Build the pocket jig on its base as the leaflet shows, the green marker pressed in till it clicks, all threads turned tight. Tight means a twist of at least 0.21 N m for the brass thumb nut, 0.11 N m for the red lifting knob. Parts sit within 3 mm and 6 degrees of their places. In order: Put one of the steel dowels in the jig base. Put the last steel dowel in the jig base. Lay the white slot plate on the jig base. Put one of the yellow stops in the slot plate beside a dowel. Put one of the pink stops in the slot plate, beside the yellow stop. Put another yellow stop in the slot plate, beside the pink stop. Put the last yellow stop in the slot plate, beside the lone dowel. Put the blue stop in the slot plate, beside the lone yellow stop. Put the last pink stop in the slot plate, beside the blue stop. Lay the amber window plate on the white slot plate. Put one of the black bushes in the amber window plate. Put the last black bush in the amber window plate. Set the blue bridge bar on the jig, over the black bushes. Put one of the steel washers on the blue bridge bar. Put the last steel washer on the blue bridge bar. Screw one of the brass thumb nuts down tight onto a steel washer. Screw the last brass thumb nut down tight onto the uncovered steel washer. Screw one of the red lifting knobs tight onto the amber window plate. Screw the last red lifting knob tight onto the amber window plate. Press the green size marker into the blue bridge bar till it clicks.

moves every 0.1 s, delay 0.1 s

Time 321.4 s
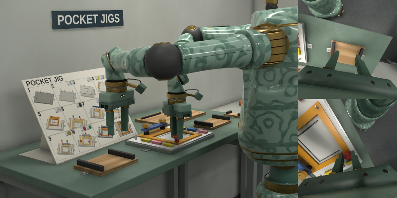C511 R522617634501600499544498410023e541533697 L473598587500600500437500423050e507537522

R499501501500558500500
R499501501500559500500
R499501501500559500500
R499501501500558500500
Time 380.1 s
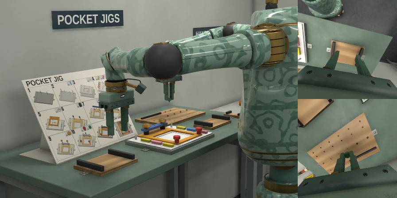C511 R519604741500600499414499449016e589531745 L473599587501600500437500423050e507537522

R488500448
R488500448e475495488
R488500448499500500500e472492485
R488499449e473495484
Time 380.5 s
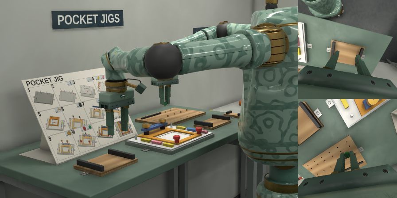C511 R514604718500600499414500449016e579529741 L473598587501600500437500423050e507537522

R488500449
R488500448
R488501448
R488502449
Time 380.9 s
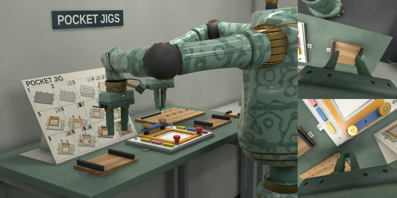C511 R509604696501600499414500449016e566528733 L473598587501600500437500423050e507537522

R489504453
R491507460
R495511473
R497513486
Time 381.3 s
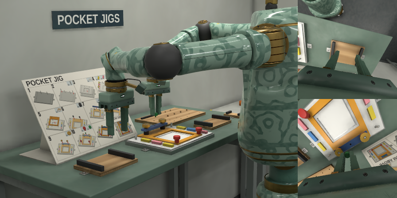C511 R504606676501600498414500449016e555529721 L473598587501600500437500423050e507537522

R499509494
hold
hold
hold
